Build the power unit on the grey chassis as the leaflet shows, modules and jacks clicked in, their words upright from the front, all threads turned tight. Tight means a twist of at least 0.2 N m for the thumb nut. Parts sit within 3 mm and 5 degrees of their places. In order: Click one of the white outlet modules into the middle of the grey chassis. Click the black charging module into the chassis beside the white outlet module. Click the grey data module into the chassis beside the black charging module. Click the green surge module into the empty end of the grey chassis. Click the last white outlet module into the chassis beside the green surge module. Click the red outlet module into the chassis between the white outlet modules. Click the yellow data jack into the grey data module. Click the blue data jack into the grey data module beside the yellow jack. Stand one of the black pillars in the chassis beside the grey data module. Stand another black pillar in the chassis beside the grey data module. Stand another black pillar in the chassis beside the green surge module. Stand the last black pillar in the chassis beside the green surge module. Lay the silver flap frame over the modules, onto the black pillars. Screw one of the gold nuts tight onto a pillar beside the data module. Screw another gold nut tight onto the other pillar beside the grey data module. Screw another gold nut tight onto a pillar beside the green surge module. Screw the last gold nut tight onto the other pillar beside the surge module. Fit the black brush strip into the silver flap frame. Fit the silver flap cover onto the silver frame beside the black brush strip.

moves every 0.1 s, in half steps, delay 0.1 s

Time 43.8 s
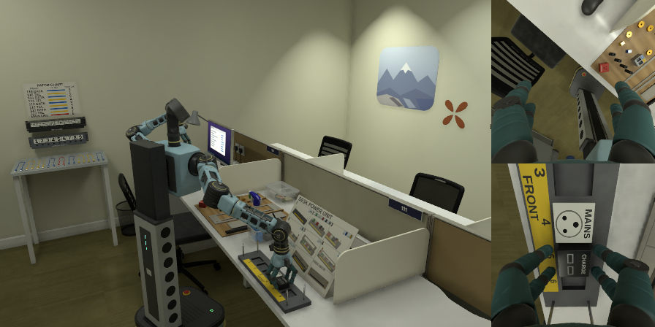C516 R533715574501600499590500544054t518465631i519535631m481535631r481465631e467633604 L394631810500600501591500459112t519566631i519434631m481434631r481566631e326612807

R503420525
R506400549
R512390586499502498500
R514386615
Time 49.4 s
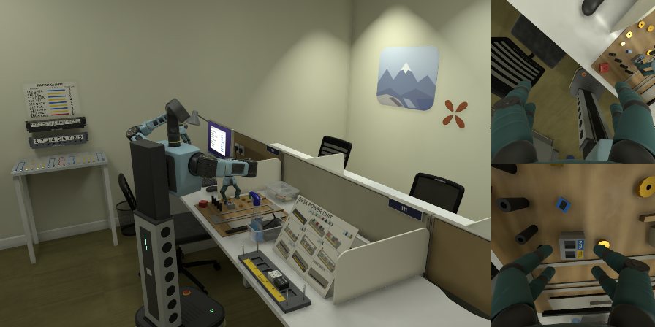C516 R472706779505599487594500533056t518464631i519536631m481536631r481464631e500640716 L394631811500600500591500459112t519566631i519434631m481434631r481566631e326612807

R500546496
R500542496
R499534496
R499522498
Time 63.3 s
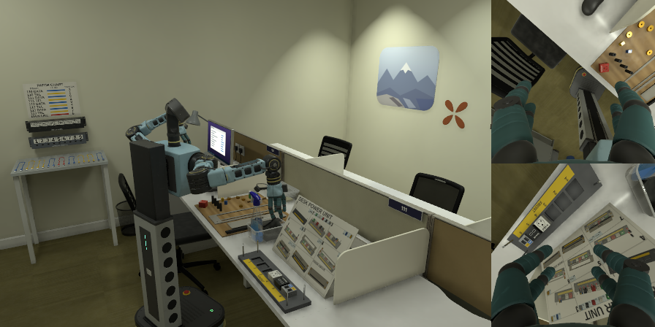C516 R532657619514599496523500597056t518464631i519536631m481536631r481464631e452616602 L394631810500600501591501459112t519566631i519434631m481434631r481566631e326611807

R489432665503436501500
R495444669503436501500e595482517
R503466673501434502500e609476526
R510488674501434502500e622482538
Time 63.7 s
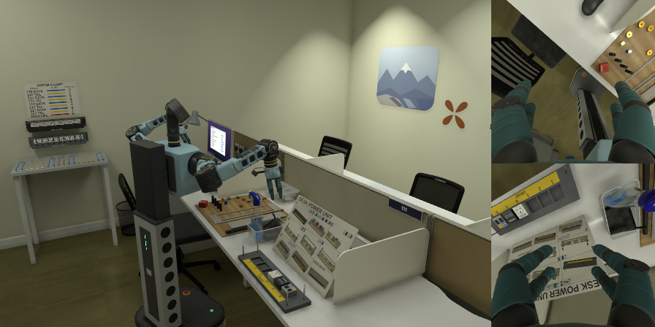C516 R531645644514599501490501599056t518464631i519536631m481536631r481464631e463614603 L394631810500600501591501459112t519566631i519434631m481434631r481566631e326611807

R520520673503434503500
R528550665503436503500
R533580650504436500500
R536604636504436500500
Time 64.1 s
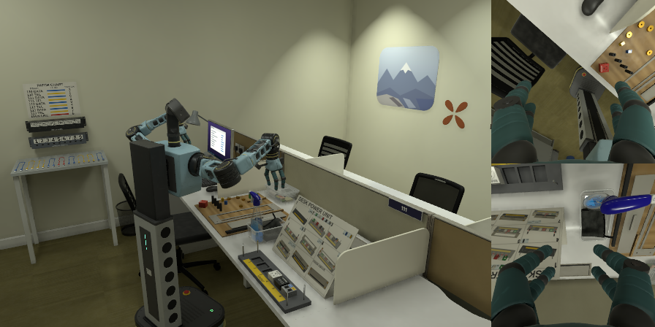C516 R534646670512599505457501590056t518464631i519536631m481536631r481464631e482613610 L394631811500600501591500459112t519566631i519434631m481434631r481566631e326612807

R539622622504436499500
R541632611502436499500
R539636601502438499500
R538632593502442499500
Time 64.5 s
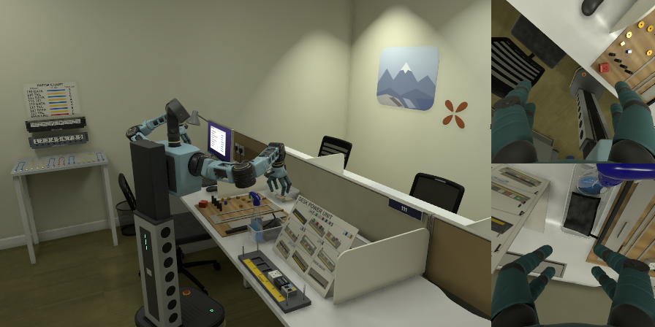C516 R540663690508599509429499571056t518464631i519536631m481536631r481464631e498617619 L394631811500600501591500459112t519566631i519434631m481434631r481566631e326612807

R532618582503448497500
R527602571503458497500
R522580556503472497500
R517562543
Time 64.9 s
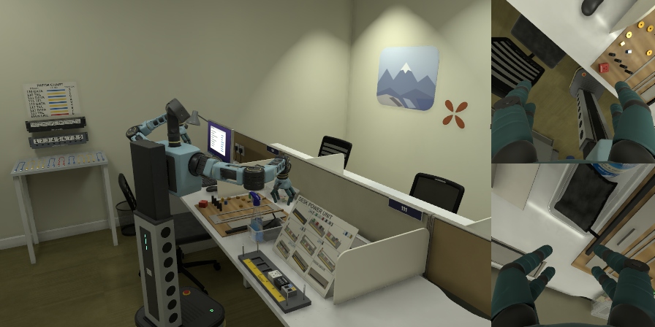C516 R546682703505599511412499547056t518464631i519536631m481536631r481464631e507625630 L394631811500600501591500459112t519566631i519434631m481434631r481566631e326612807

R511538528
hold
hold
R498502501
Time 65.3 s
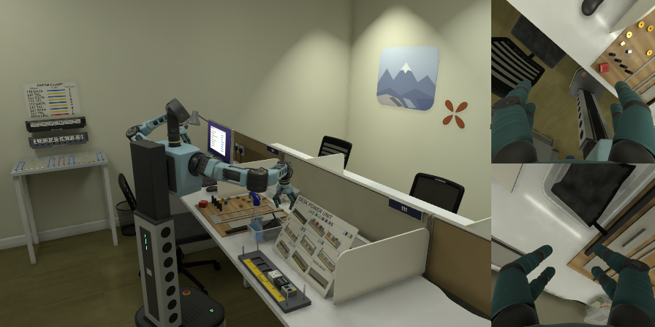C516 R549690709505599512409499542056t518464631i519536631m481536631r481464631e510629635 L394631811500600501591500459112t519566631i519434631m481434631r481566631e326612807

hold
hold
B500500501
B501501509
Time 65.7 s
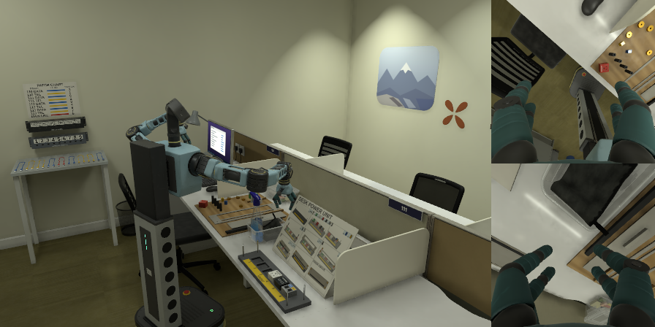C516 R549690709505599513409499542056t518464631i519536631m481536631r481464631e510629635 L394631811500600501591500459112t519566631i519434631m481434631r481566631e326612807

B502503525
B504506543
B505508557
B506510567
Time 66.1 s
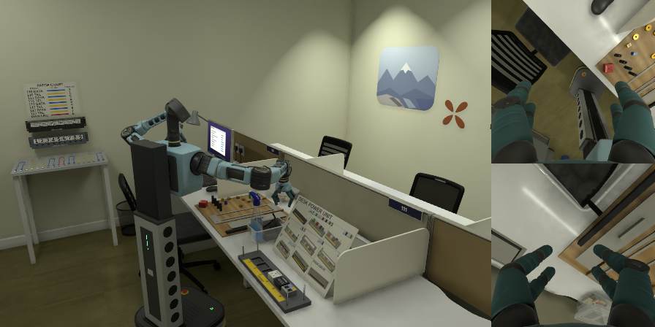C516 R547690723504599513406499534056t518464631i519536631m481536631r481464631e514629643 L384631811499600501594501467112t519566631i519434631m481434631r481566631e319612803

B506510571
B506510569
B506508561
B505507550
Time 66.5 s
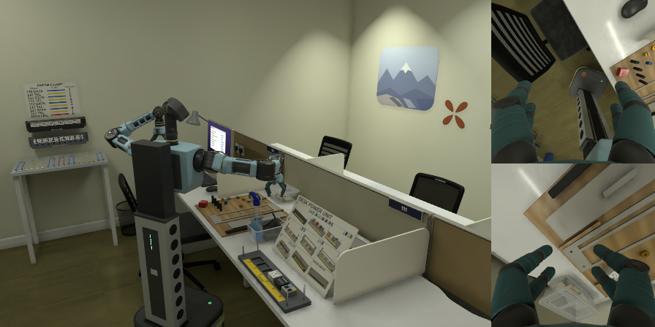C516 R538690757501599513401499515056t518464631i519536631m481536631r481464631e521629671 L361631812500600500599500486112t519566631i519434631m481434631r481566631e299612791

B503505533
B501502515
hold
hold
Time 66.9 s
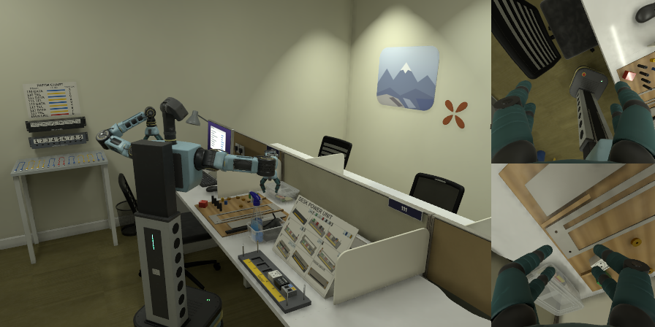C516 R532690770501599513400500507056t518464631i519536631m481536631r481464631e523629686 L351631810500600500600500494112t519566631i519434631m481434631r481566631e290612782

hold
hold
hold
hold
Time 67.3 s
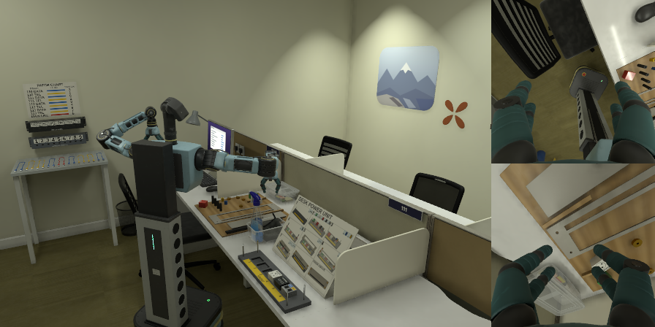C516 R533690769500599514400499507056t518464631i519536631m481536631r481464631e523629686 L352631810500600500600500494112t519566631i519434631m481434631r481566631e290612783

hold
hold
R491502514500496500500
R481506533498490501500
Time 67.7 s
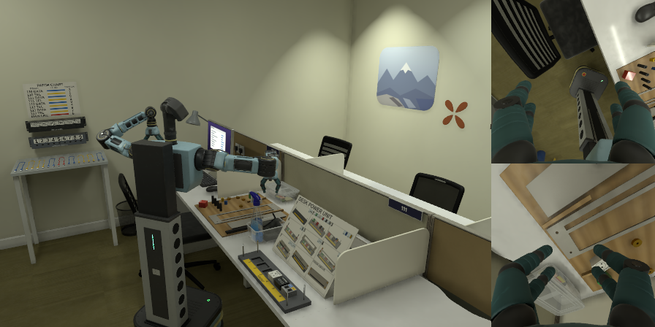C516 R533690769500599514400499507056t518464631i519536631m481536631r481464631e523629686 L352631810500600500600500494112t519566631i519434631m481434631r481566631e290612783

R467510560496478500500
R455514582493466498500
R444518603492452497500
R433520620490442497500
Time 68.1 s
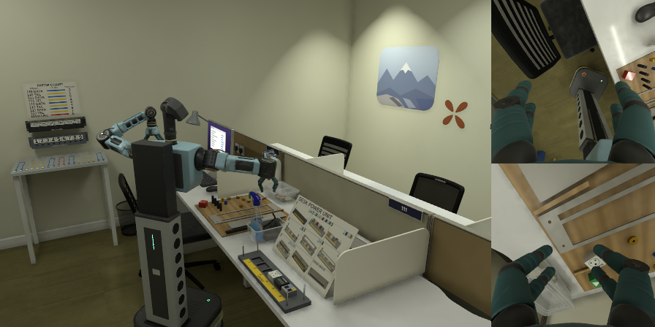C516 R528692779499599511400499495056t518464631i519536631m481536631r481464631e524633694 L352631810500600501600501494112t519566631i519434631m481434631r481566631e290612783

R427522631490436497500
R422524637490434495500
R425526632492436495500
R429528622493440492500
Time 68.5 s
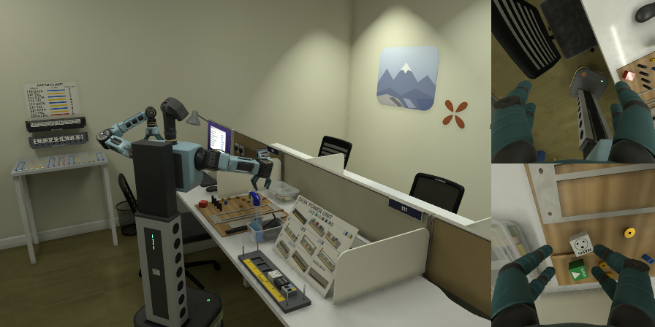C516 R518696799497600504407498463056t518464631i519536631m481536631r481464631e520640717 L352631810499600501600501494112t519566631i519434631m481434631r481566631e290612783

R441532602495450493500
R452536581497462493500
R467540554500476496500
R482540531
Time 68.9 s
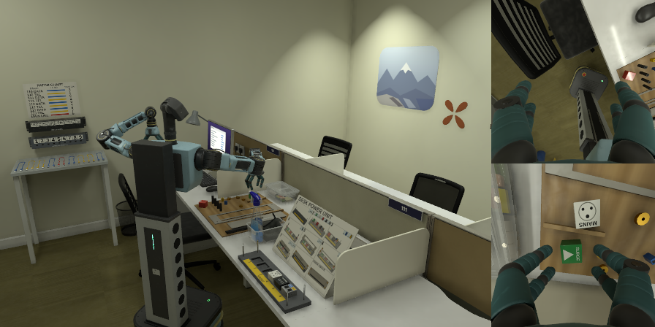C516 R509701815499600499420499440056t518464631i519536631m481536631r481464631e510642737 L352631810500600501600501494112t519566631i519434631m481434631r481566631e290612783

R492530514
R499518503502498499500
hold
hold
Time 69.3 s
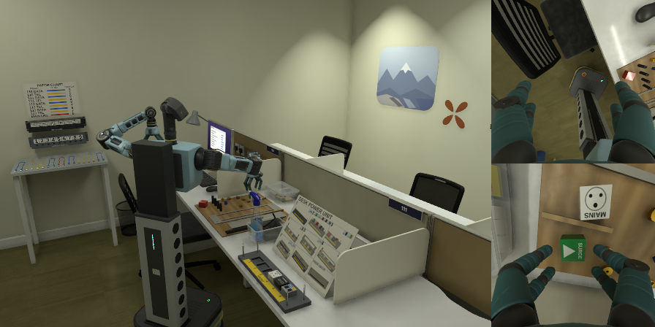C516 R507706818500600500422500437056t518464631i519536631m481536631r481464631e506644741 L352631810500600500600500494112t519566631i519434631m481434631r481566631e290612782

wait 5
R500498496
hold
hold
R501500497
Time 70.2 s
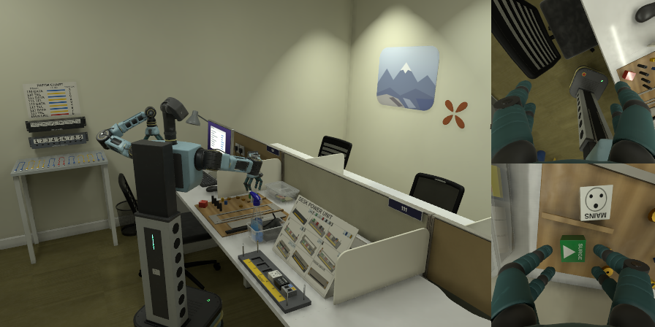C516 R507706817500600500423500437056t518464631i519536631m481536631r481464631e507644741 L352631810500600500600500494112t519566631i519434631m481434631r481566631e290612783

hold
hold
R501512497
R501526497
R501540497499500498500
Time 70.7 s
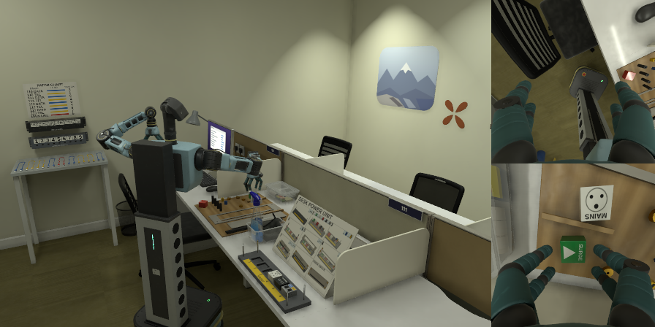C516 R507707817500600500423500437056t518464631i519536631m481536631r481464631e506644741 L352631810500600500600500494112t519566631i519434631m481434631r481566631e290612783

R499546498e488510507
R499542498
R499534498
R501520497
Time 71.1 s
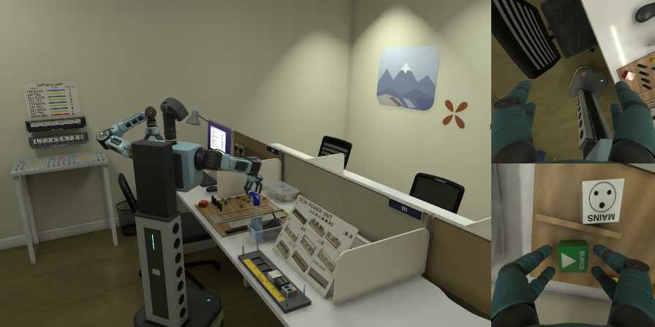C516 R507714817500600500422500437056t518464631i519536631m481536631r481464631e505646742 L352631810500600500600500494112t519566631i519434631m481434631r481566631e290612783

hold
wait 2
R499500498
hold
hold
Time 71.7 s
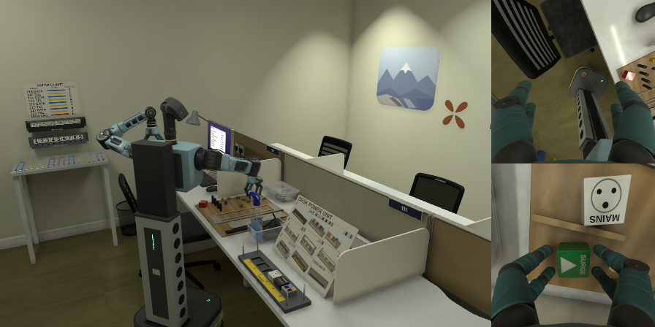C516 R507716817500600500423500437056t518464631i519536631m481536631r481464631e504647742 L352631810500600500600500494112t519566631i519434631m481434631r481566631e290612783

hold
Rt500512500i500488500m500488500r500512500
hold
Rt500503500i500495500m500495500r500505500
Rt500511497i500481495m500481495r500519495
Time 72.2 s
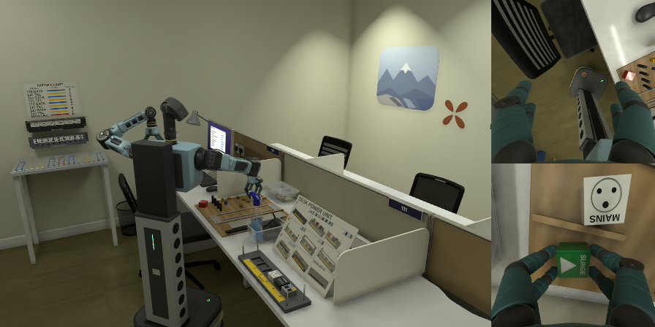C516 R507716817500600500423500437042t518472631i519529631m481529631r481471631e504647742 L352631810500600500600500494112t519566631i519434631m481434631r481566631e290612783

Rt500523492i500465486m500465486r500535486
Rt500530488i500457478m500457478r500543478
hold
Rt500527489
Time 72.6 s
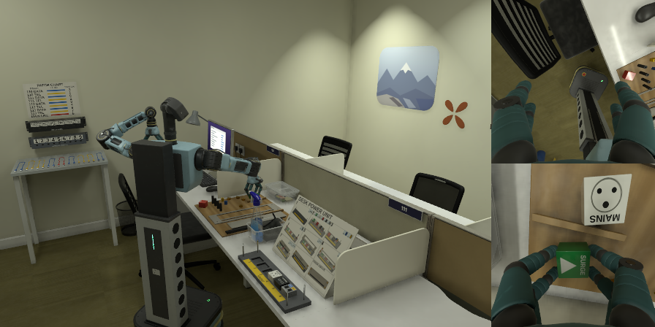C516 R507716818500600500423500437038t518473630i519527631m481528631r481473631e504647742 L352631810500600500600500494112t519566631i519434631m481434631r481566631e290612783

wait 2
R501476497
R500452496
R496416491
R491394478
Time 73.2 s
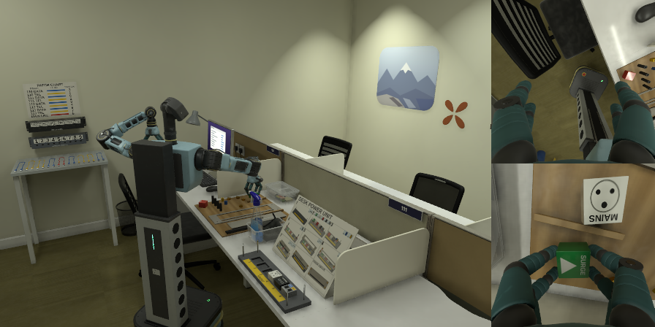C516 R508713818500600500422500437038t518473630i519528631m481528631r481473631e505646742 L352631810500600500600500494112t519566631i519434631m481434631r481566631e290612783

R478388449
R467400416
R458428396
R458458392e547488417
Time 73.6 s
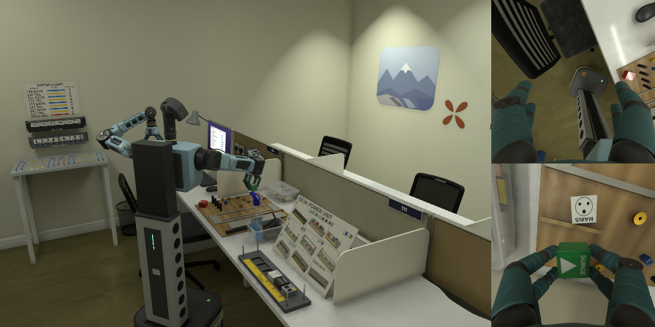C516 R505698812501600501422501437038t518473630i519528631m481528631r481473631e512641735 L352631810500600500600500494112t519566631i519434631m481434631r481566631e290612782

R463482405e535492431
R470494424
R479500450
hold
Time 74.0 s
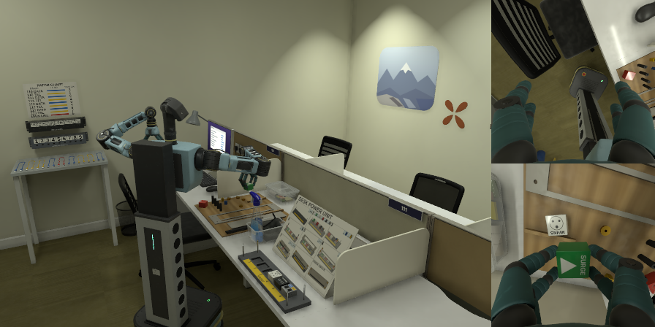C516 R499692797501600501423502437038t518473630i519528631m481528631r481473631e518640723 L352631810500600500600500494112t519566631i519434631m481434631r481566631e290612783

hold
hold
hold
R501498497
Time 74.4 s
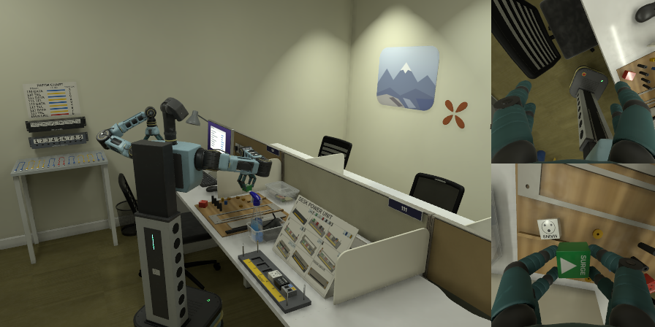C516 R497692794501600500423500437038t518473630i519528631m481528631r481473631e519640721 L352631810500600500600500494112t519566631i519434631m481434631r481566631e290612783

B500500499
B499503491
B496507476
B493513458
B492517443
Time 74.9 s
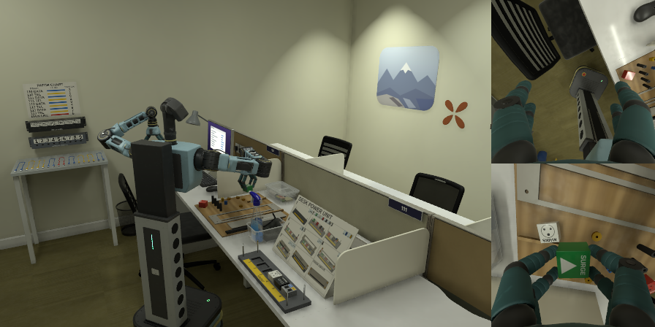C516 R499693791500600500421500439038t518473630i519528631m481528631r481473631e518640717 L354631811499600500600501491112t519566631i519434631m481434631r481566631e291612785

B491520433
B490521430
B490521431
B491519438
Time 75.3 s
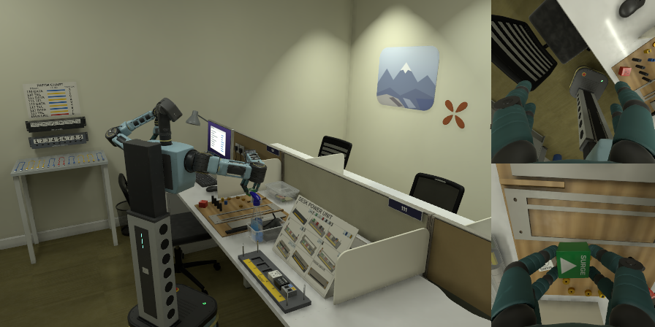C516 R503692771500600500411500454038t518473630i519528631m481528631r481473631e510640695 L364631817500600501596500473112t519566631i519434631m481434631r481566631e298612802

B493515449
B495510466
B498505484
hold
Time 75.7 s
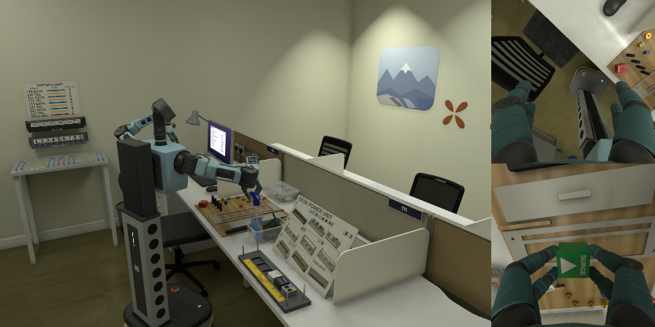C516 R504692755500600500405500468038t518473630i519528631m481528631r481473631e499640678 L373631820500600500591500459112t519566631i519434631m481434631r481566631e306612816

hold
hold
hold
hold
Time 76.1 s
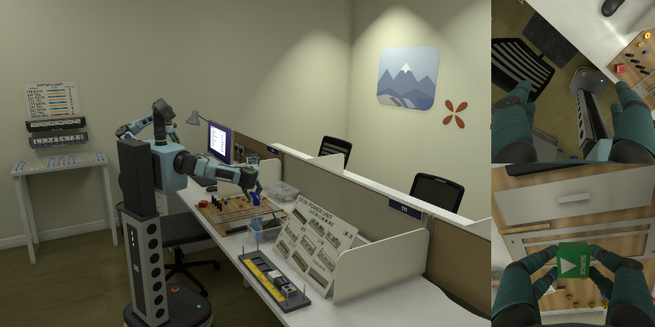C516 R505693754500600500405500468038t518473630i519528631m481528631r481473631e499640678 L374631820500600501591501459112t519566631i519434631m481434631r481566631e307612816

hold
hold
R504480488500506500500
R507458474500514500500
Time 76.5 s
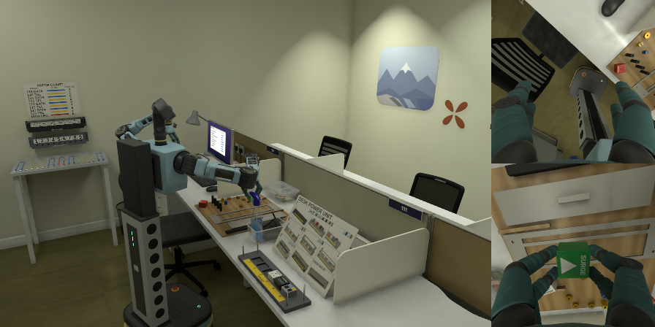C516 R505692754500600500405500468038t518473630i519528631m481528631r481473631e499640678 L374631820500600501591500459112t519566631i519434631m481434631r481566631e306612816

R515428456500532500500
R520404441500546500500
R527380425500562500500t501526490m500457477
R529362414500574500500
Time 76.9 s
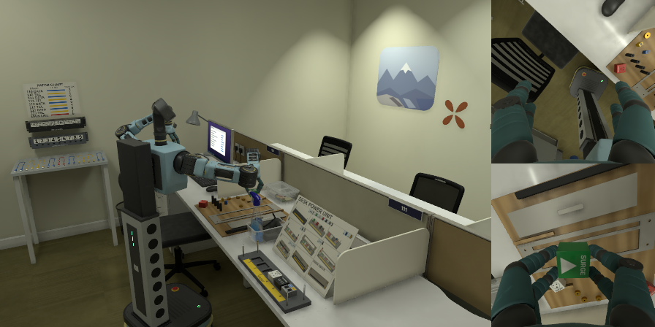C516 R507682748501600500401501484038t518473630i519528631m481528631r481473631e499636673 L374631820500600500591500459112t519566631i519434631m481434631r481566631e306612816

R531352404498580501500
R533350397499584503500
R532360383499584503500
R532376367499584503500
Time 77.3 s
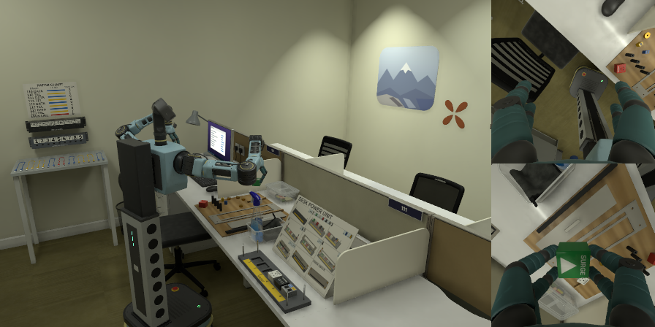C516 R512660734501600500403501526038t519473630i519528631m481527631r481473631e499629663 L374631820500600500591500459112t519566631i519434631m481434631r481566631e306612816

R529402347498584501500
R526428334498584501500
R521456322498584501500
R519476317498586501500
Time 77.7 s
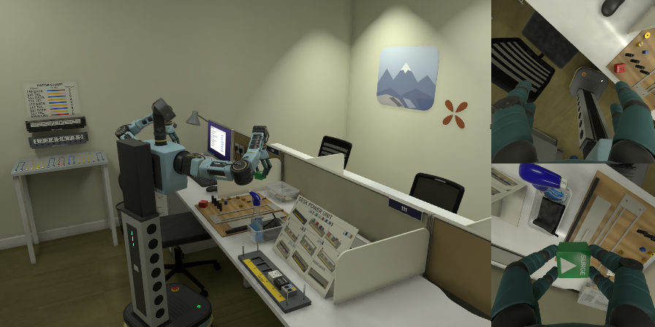C516 R517645711500600500424500565038t519473630i519528631m481527631r481473631e493623648 L374631820500600500591500459112t519566631i519434631m481434631r481566631e306612816

R516490314498586501500e400478380
R513496313498586501500
R513504313499584503500e381472404
R511512313499584503500e375446420
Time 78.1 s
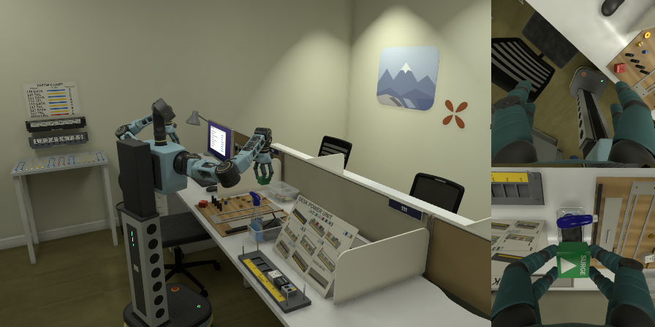C516 R519643683500600500461500592038t519473630i519528631m481527631r481473631e478619629 L374631820500600500591500459112t519566631i519434631m481434631r481566631e307612816

R505532318498584501500e367432434
R497554327497586499500e374436450
R485584345497584499500e385458463
R477610363497584499500e404480473
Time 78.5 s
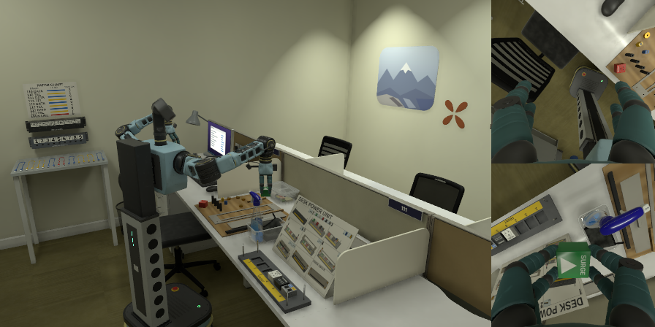C516 R520649655499600501505499600038t519473630i519528631m481527631r481473631e459611618 L374631820500600501591500459112t519566631i519434631m481434631r481566631e307612816

R468632384497584499500
R464648400497584499500
R462656412497584499500
R463660420500584500500
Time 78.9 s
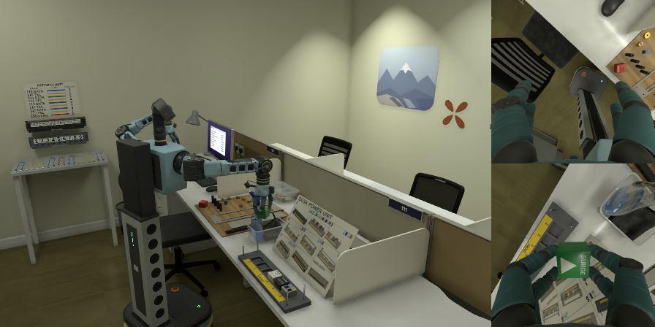C516 R516669637499600500548500588038t519473630i519528631m481527631r481473631e445608614 L374631820500600501591500459112t519566631i519434631m481434631r481566631e307612816

R464656430500580500500
R469650443500576500500e500524496
R477634457499564498500e509528496
R485616473497552499500e521528498
